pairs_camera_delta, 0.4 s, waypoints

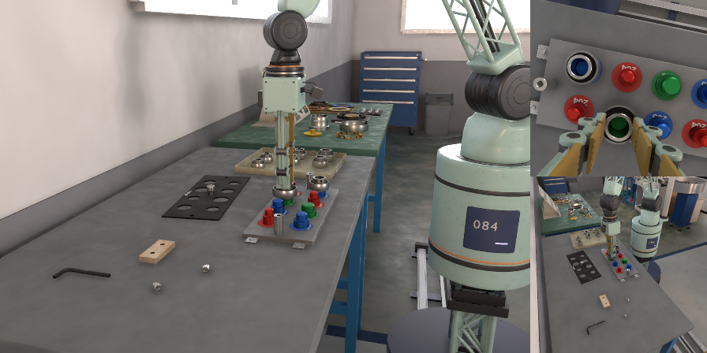R 48 -1 1184, 1 96 29, -22 28 -93, 39. Base. Camera 1218, -1 -96 -29

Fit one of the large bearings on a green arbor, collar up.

position x=+0 y=+2 z=+1 rotation rx=-0.1 ry=+0.0 rz=+0.1 grip=+10 | base forward=+0 left=+0 turn_left=+0.0
